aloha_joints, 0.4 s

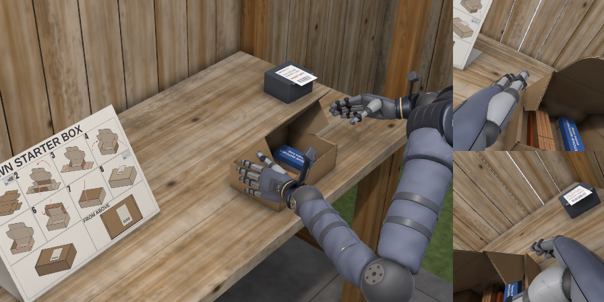R joints 22 46 -60 125 -19 -35 146, 471 -29 146, 29 91 -28, 95 -32 -5, 96, tips 30 1 126, 21 110 123, 4 112 125, -13 114 119, -30 109 99. L joints -35 54 8 126 44 -16 76, 434 265 126, 39 -80 -46, -90 -44 0, 29, tips 56 -104 74, 26 -143 96, 4 -153 102, -17 -142 101, -40 -121 88. Torso joints 734. Base. Camera -476 1336 1180, 59 -57 -58, -69 -72 1
[-0.615, 0.937, 0.144, 2.207, 0.770, -0.282, 1.334, 0.30, 0.056, -0.104, 0.074, 0.026, -0.143, 0.096, 0.004, -0.153, 0.102, -0.017, -0.142, 0.101, -0.040, -0.121, 0.088, 0.379, 0.811, -1.047, 2.176, -0.330, -0.609, 2.542, 1.00, 0.030, 0.001, 0.126, 0.021, 0.110, 0.123, 0.004, 0.112, 0.125, -0.013, 0.114, 0.119, -0.030, 0.109, 0.099, 0.734, 0.000, 0.000, 0.000]

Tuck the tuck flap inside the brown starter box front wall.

[-0.590, 0.954, 0.130, 2.200, 0.781, -0.286, 1.338, 0.30, 0.056, -0.104, 0.075, 0.027, -0.144, 0.097, 0.004, -0.153, 0.102, -0.018, -0.145, 0.098, -0.040, -0.122, 0.085, 0.413, 0.823, -1.065, 2.181, -0.284, -0.618, 2.523, 0.98, 0.015, -0.003, 0.125, 0.021, 0.096, 0.126, 0.004, 0.101, 0.125, -0.012, 0.101, 0.122, -0.028, 0.101, 0.104, 0.734, 0.000, 0.000, 0.000]
